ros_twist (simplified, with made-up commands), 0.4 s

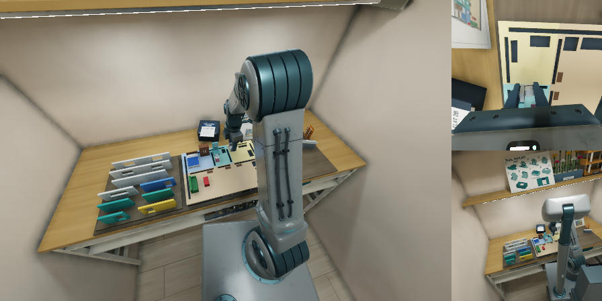R 506 65 81, 0 0 -100, -96 -30 0, 27. Base. Camera 1 144 645, 65 -6 -76, -9 -100 0

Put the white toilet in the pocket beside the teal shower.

twist: {linear: {x: 0.037, y: 0.075, z: -0.043}, angular: {x: 0.00, y: 0.00, z: -0.22}}
gripper: {position: 0.020}
cmd_vel: {linear: {x: 0.000, y: 0.000}, angular: {z: 0.000}}
